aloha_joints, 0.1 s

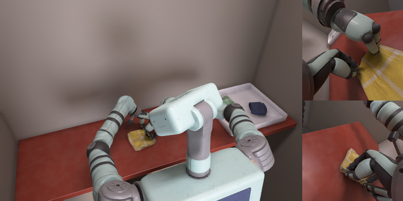R joints 73 44 -61 93 112 -69 -14, 507 -30 26, 0 0 -100, 3 100 0, 0, tips 12 26 105, 17 38 104, 3 38 106. L joints 77 19 -45 56 110 -86 -27, 587 -32 26, 0 0 -100, 3 100 0, 0, tips 15 -29 104, 20 -40 105, 5 -38 106. Torso joints 191. Base. Camera -274 268 947, 72 -28 -63, -36 -93 -1
[1.345, 0.337, -0.791, 0.983, 1.928, -1.504, -0.464, 0.00, 0.015, -0.029, 0.104, 0.020, -0.040, 0.105, 0.005, -0.038, 0.106, 1.274, 0.767, -1.063, 1.624, 1.948, -1.197, -0.239, 0.00, 0.012, 0.026, 0.105, 0.017, 0.038, 0.104, 0.003, 0.038, 0.106, 0.191, 0.000, 0.000, 0.000]

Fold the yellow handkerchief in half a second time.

[1.358, 0.281, -0.798, 0.922, 1.895, -1.468, -0.489, 0.00, 0.014, -0.043, 0.098, 0.017, -0.031, 0.100, 0.004, -0.033, 0.103, 1.237, 0.804, -1.052, 1.635, 1.960, -1.196, -0.282, 0.00, 0.014, 0.043, 0.099, 0.016, 0.029, 0.100, 0.005, 0.033, 0.102, 0.191, 0.000, 0.000, 0.000]
